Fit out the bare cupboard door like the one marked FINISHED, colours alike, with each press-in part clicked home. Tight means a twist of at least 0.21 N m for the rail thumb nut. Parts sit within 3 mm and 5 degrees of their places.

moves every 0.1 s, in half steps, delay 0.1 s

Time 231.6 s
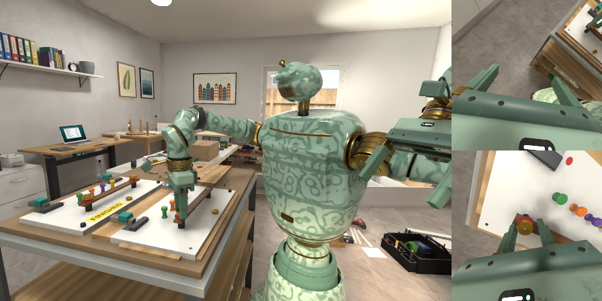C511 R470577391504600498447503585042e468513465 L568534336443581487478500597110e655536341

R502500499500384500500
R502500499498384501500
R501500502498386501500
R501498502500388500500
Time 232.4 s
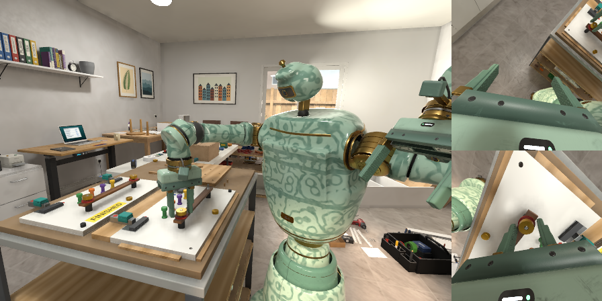C511 R470577391504600498420502440042e466528464 L568534336443581487478500597110e655536341

R502500499500386500500
R503500501501386502500
R503498501498408501500
R502498499498446501500
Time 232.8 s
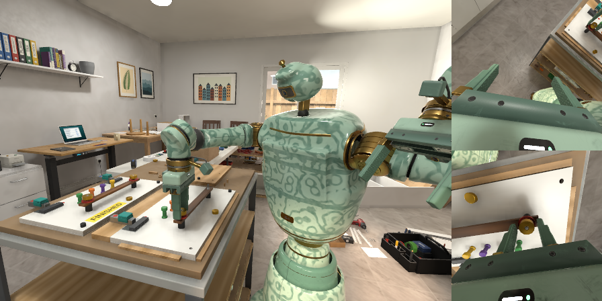C511 R470577391504600499489499401042e466535463 L568534336443581487478500597110e655536341

R500500500500478500500
hold
hold
R501498502500500500460
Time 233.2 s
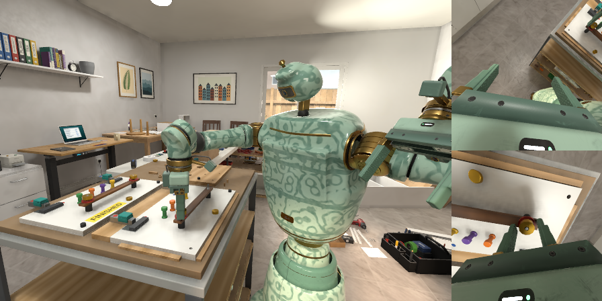C511 R470577391504600499514498401042e467537463 L568534336443581487478500597110e655536341

R501498502500500500460
R500498500500500500471
hold
R500498500500508500500
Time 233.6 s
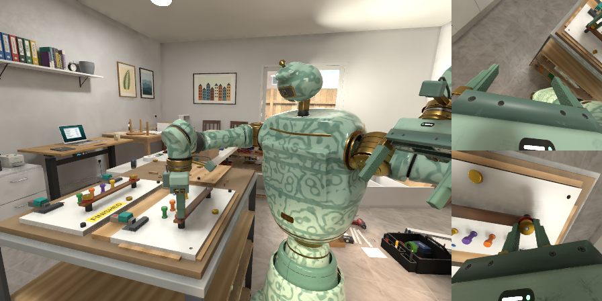C511 R471577391504600499515498401028e467537463 L568534336443581487478500597110e655536341

R501498502500546500500
R499498503500588500500
R499498503500610500500
R499498503500614500500
